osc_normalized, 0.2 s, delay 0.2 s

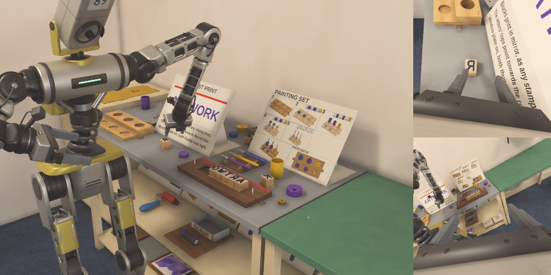R 388 -172 1141, 10 92 -38, 97 -18 -18, 110. L -97 465 885, -60 20 -77, 32 95 0, 60. Base. Camera 1381 -580 1579, -71 59 -37, 64 77 0

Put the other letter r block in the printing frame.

[0.000, 0.000, 0.000, 0.000, 0.000, 0.000, -1.00, -0.068, 0.071, -0.005, -0.002, 0.003, -0.315, -0.09, 0.000, 0.000, 0.000]
